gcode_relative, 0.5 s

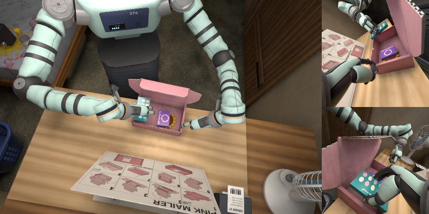R 466 4 862, -38 14 -91, 34 94 0, 49, tips 13 9 105, 18 70 105, 4 71 105. L 572 207 831, -13 4 -99, -11 99 5, 0, tips 28 -66 80, 24 -93 102, 5 -34 54. Base. Camera 770 -19 1600, -37 13 -92, 21 98 5

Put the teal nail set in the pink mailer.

T1 G91 G1 X11.7 Y47.5 Z-45.0 A-0.3 B-0.9 C0.0 S34.8
T2 G91 G1 X-0.1 Y0.1 Z0.1
